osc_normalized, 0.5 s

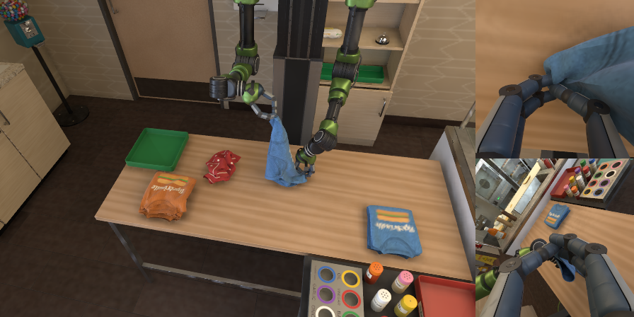R 461 -39 416, 35 80 -50, 63 -59 -51, 0, tips 0 -2 140, 12 1 143, -12 7 145. L 403 103 29, 0 2 -100, 2 -100 -2, 0, tips 0 1 140, 12 -7 145, -12 -2 142. Base. Camera 1405 88 1190, -65 -20 -73, -23 97 -6

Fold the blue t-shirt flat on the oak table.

[0.014, -0.034, -0.003, -0.026, -0.017, -0.039, 1.00, 0.000, 0.000, 0.000, 0.000, 0.000, 0.000, 0.000, 0.000, 0.000, 0.027, 0.137, 0.270, -0.031, -0.071, 0.035, 1.00, 0.000, 0.000, 0.000, 0.000, 0.000, 0.000, 0.000, 0.000, 0.000, 0.000, 0.000, 0.000]
